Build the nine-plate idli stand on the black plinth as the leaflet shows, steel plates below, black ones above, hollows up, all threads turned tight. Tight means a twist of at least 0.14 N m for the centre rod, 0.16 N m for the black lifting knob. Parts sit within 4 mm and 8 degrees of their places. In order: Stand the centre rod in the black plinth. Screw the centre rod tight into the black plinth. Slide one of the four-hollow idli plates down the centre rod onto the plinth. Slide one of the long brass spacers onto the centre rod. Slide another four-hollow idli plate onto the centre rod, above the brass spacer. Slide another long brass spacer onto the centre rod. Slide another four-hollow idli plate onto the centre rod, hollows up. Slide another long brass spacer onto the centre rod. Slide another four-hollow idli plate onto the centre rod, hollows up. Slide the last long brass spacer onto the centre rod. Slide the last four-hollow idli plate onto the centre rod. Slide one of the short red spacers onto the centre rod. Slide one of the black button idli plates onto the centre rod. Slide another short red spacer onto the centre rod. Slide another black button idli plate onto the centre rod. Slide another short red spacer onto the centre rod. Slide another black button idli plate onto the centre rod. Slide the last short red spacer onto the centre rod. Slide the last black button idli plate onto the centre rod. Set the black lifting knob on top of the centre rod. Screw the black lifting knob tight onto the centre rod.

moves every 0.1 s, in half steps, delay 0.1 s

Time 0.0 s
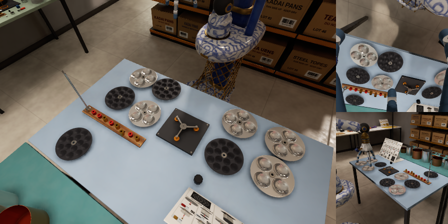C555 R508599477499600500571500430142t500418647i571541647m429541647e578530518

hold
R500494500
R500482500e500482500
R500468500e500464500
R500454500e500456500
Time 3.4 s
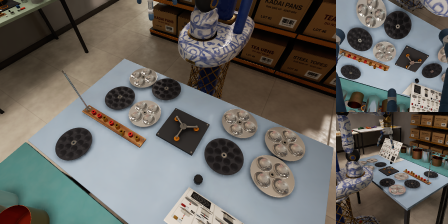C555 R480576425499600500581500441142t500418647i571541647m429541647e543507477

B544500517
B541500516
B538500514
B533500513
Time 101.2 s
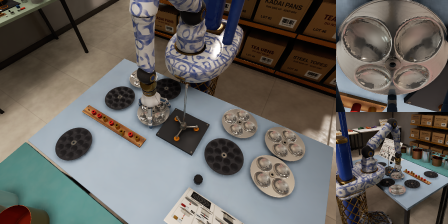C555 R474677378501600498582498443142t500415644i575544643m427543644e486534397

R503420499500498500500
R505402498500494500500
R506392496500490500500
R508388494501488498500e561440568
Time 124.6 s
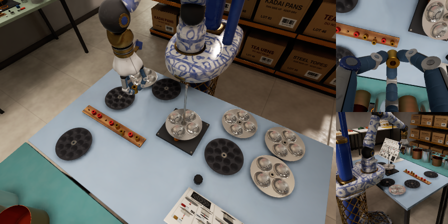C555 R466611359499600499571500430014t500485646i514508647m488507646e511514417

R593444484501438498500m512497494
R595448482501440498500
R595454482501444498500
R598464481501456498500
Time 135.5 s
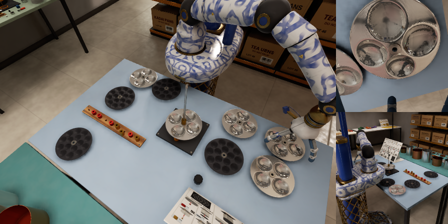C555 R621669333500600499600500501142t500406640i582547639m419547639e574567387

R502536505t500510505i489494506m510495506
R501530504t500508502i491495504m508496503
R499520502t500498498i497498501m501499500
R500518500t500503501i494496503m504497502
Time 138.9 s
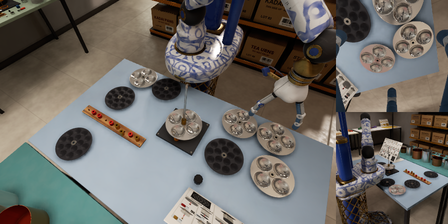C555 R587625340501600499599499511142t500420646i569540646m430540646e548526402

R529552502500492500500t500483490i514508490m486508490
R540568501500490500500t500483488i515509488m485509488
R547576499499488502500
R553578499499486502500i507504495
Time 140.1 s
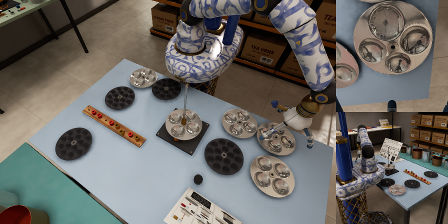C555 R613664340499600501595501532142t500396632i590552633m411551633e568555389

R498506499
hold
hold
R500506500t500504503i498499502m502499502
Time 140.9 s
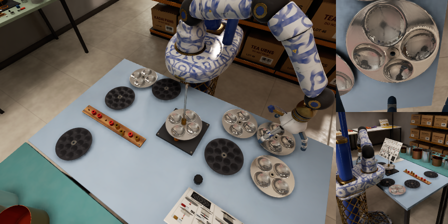C555 R613671340500600500595500532142t500407640i583548638m419547640e569559387

R501534503t500511505i489493507m511493506
R500522500499500497500t500509503i489494505m506496504
R500512500t500495497i501501499m504498502
R500506500t500497499i497498502
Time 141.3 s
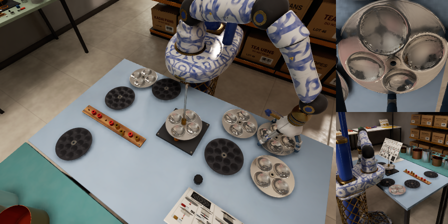C555 R614677340501600500595499532142t500416645i575544643m425543644e570563386

R500504500t500502500i492495504m509495503
Rt500508503i487492506m512493505
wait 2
Rt500509503i485492506m515492505
Rt500517505i474486508m525486507
Rt500518505i473485508m527485507
Rt500515504i476487507m523487506
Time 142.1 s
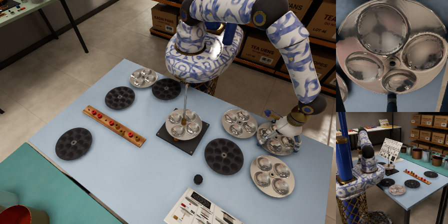C555 R614678340501600500595499532142t500414644i575543644m428542645e570564385

Rt500510504i481489507m518490506
Rt500508503i485492506m514492505
Rt500506502i488494505m511494504
Rt500504502i491496504m508496504
Rt500502501i493497503m506498503
Rt500502502i493496503m506497502
Rt500506502i492495503m507496502
hold
hold
Rt500505501
hold
hold
Ri491495503
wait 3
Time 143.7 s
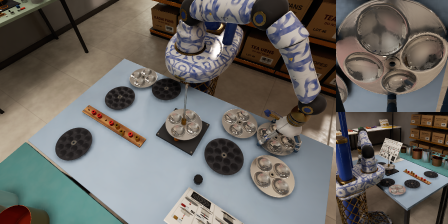C555 R614678340501600500595499532142t500414643i575543643m427542644e570564385

R500492500
R500484500e504490508
R497466501
R493446502
R485422501
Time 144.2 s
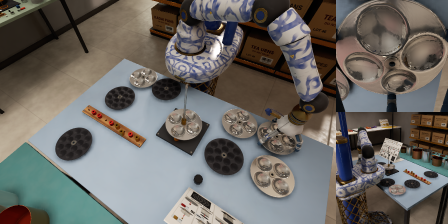C555 R614675340501600500595499532142t500414643i575543643m427542644e570561387

R476408502
R465402505
R454402505502502501500
R445406506502504501500
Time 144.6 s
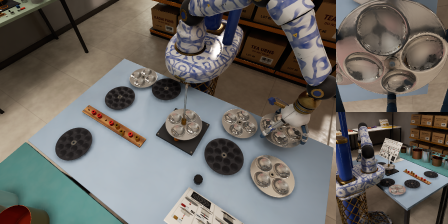C555 R609656341502600499595499532142t500414643i575543643m427542644e564547391

R438410508
R431412510501502503500
R425418510501502503500
R421422508501504503500e454446541
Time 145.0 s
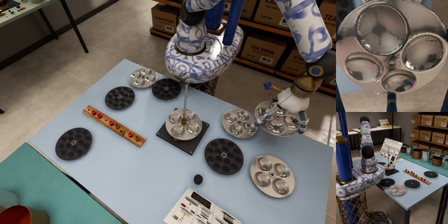C555 R594635343501600499596499529142t500414643i575543643m427542644e549529400

R419424508
R416426509502502501500
R412430510502502501500
R409434511502502501500
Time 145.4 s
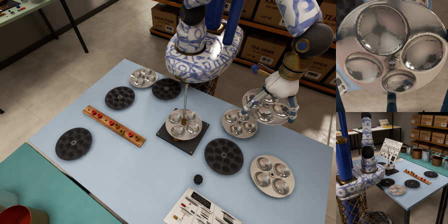C555 R579621345501600499596499528142t500414643i575543643m427542644e542521407

R409438511501504503500
R405442511
R403446511
R401450510502502501500
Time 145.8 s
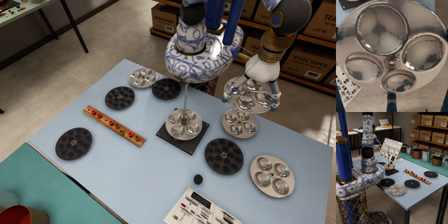C555 R559608347501600499597500526142t500414643i575543643m427542644e532514417

R399456511502504501500
R396464512
R394470514501502503500
R394482512501502503500
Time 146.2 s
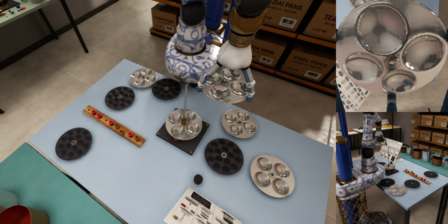C555 R538599350501600499597499524142t500414643i575543643m427542644e525510426

R397496511
R411514511
R431524510
R458524504
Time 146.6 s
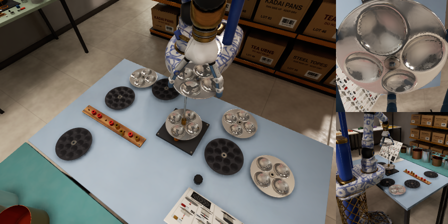C555 R515599352500600500597500523142t500414643i575543643m427542644e520509429

R480520502
hold
R499502502
hold
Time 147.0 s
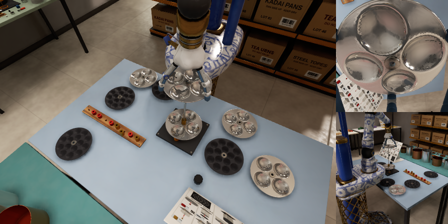C555 R511602353500600500597500523142t500414643i575543643m427542644e520510428

hold
R500500500
R500504500
R498508499
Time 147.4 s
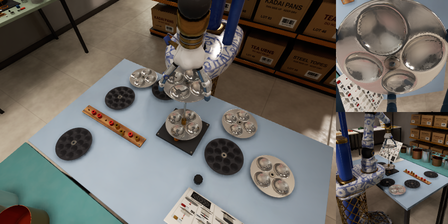C555 R511602353500600500597500523142t500414643i575543643m427542644e520510428

R498510499
R500510500
R500510500
R500508500
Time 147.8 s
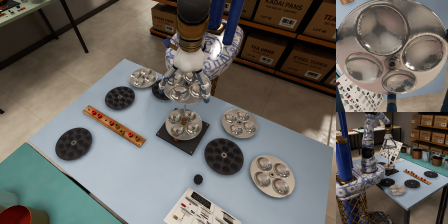C555 R510605353500600500597500523142t500414643i575543643m427542644e520510426

hold
hold
R500512500
R500526500
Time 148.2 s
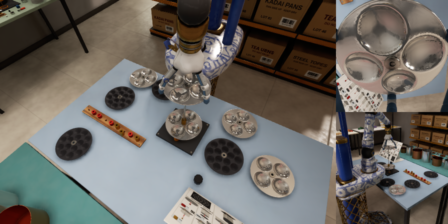C555 R510606353500600500597500523142t500414643i575543643m427542644e520510426

R497540501501500498500
R497546501500500494500
R498542499502500488500
R500536500503502484500e495510471
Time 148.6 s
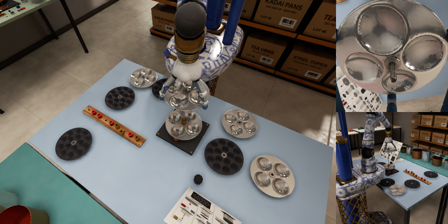C555 R510616353504600501597496523142t500414643i575543643m427542644e518512421

R502524501502502488500
R504512501500500494500
R503504503
hold
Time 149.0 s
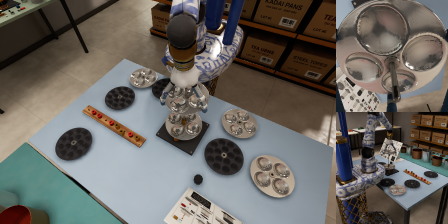C555 R511619353510599502597490523142t500414643i574543643m426542644e518513418

hold
R502500501499500504500
R504500501500500506500
R506498502500500506500
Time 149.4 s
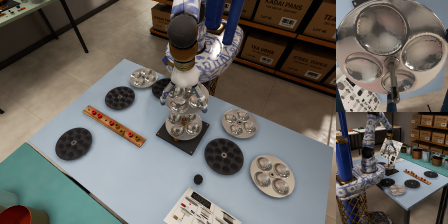C555 R511620353508600501597492523142t500414643i574543643m426541644e518512419

R504498501499500502500
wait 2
R504500501
R506500502
R508498503
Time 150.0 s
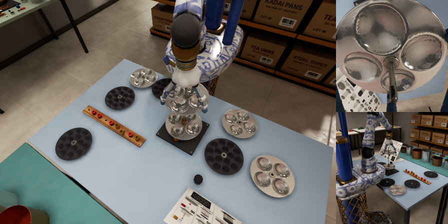C555 R511619353507600501597493523142t500413643i574542643m427541645e519512419

R506498502
Rt500508503i493497502
Rm506497502
Rt500500501i505503497m495503497
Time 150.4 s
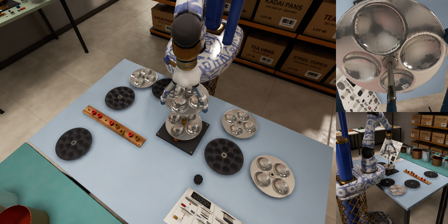C555 R512619353507600501597493523142t500411642i573541643m427541645e519512419

Rt500501500i508505496m490506494
Rt500501500i511506494m487508492
Ri504502498m495503497
R502500501i498499501m502499501
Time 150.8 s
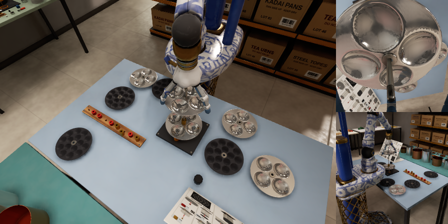C555 R512619353507600501597493523142t500409641i582546639m417547639e519512419

Rm505497504
Ri496498502
hold
Rm502499501
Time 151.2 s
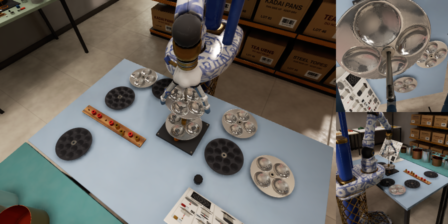C555 R512619353507600501597493523142t500410641i578544641m421544642e519512419

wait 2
R502496501502500494500
R502490501505500487500
R498484499506500477500
R496478499507500468500
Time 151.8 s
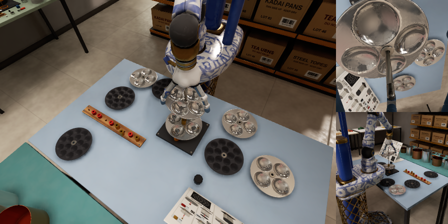C555 R512619353511599503597488523142t500409640i578544641m423543643e518512419

R492478497508500465500
R492478497508500465500
R491480497508500465500
R490484499507500467500
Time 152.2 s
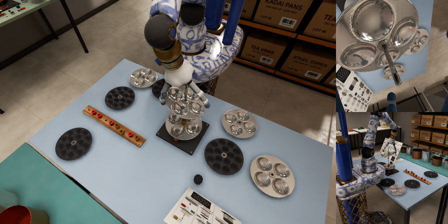C555 R511614353534594508591465521142t500408640i577544641m423543643e512515415

R492494499506500470500
R496500499506500477500
R500502500503500484500
R500504500501500490500
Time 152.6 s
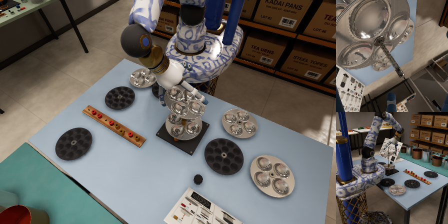C555 R510612353554583513581444519142t500409640i577544641m423543643e505519408

R500502500502502494500
hold
R501500503
hold
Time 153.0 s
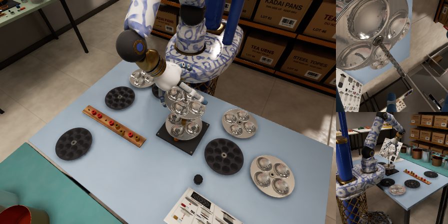C555 R510612353557581513579441518142t500409641i577544641m423543643e504520407

hold
R500502500
R500506500
R500512500
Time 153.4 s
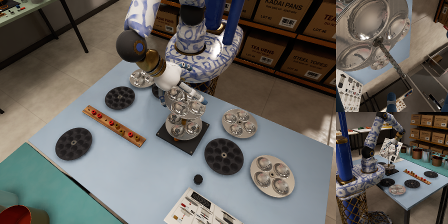C555 R510612353557581513579441518142t500410641i577544641m423543643e504520407

R497518501
R497524501
R500526500
R500522500
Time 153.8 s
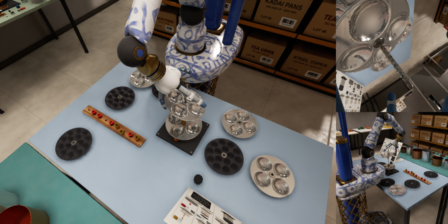C555 R510617353557581514579441518142t500411641i577544641m423543643e503521405

R500516500
hold
hold
hold
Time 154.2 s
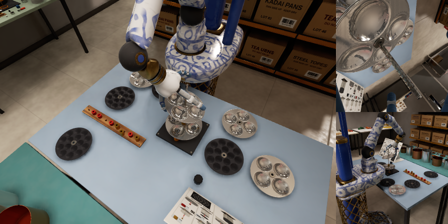C555 R510619353557581513579441518142t500411641i577544641m423543643e503522404

R500514500
R498530499
R498548499
R497562501e493524470
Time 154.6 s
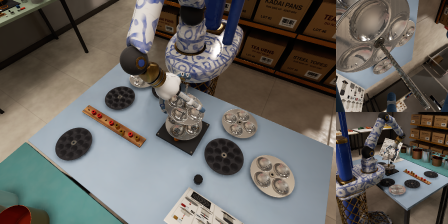C555 R510624353557581514579441518142t500411642i577544641m423543643e502523403

R497568501
R496566499
R496560501
R497552501
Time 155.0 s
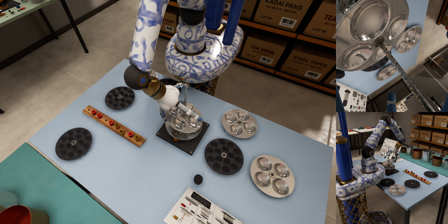C555 R509638353557581514579441518142t500411642i577544641m423543643e500529396

R498544499
R496536499
R492526499
R486518497
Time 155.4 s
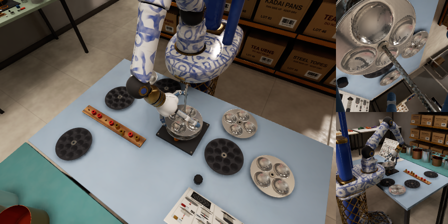C555 R508648352557581514579441518142t500411642i577544641m423543643e496535391

R484510497
R484504497i500500501
R490500499i500500502m500501500
Ri499500502
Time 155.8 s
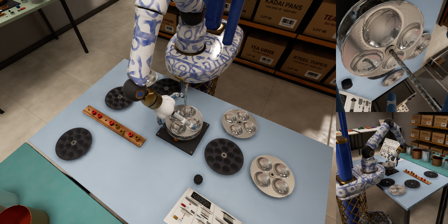C555 R505649352557581513579441518142t500411642i578544641m423543643e495537390

Rm500501501
R500500500i499500501
R498500499t500500501i497499502m503498502
R492500497t500506505i492496504m508495504
R484496497501502503500t500510505i488493503m513493503
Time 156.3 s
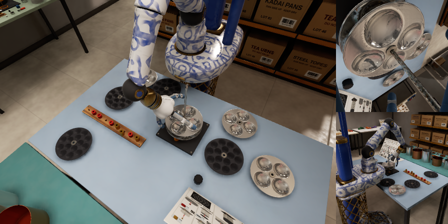C555 R505649352557581513579441518142t500411642i576544644m424544644e494537390

R468490495504508506500t500511503i489494502m512493502
R453482494509516512500t500508501i491495500m510495500
R440476496513526517500t500504500i490495500m510495500e511488506
R434476500516534522500t500503500i490494500m510494500e515486505
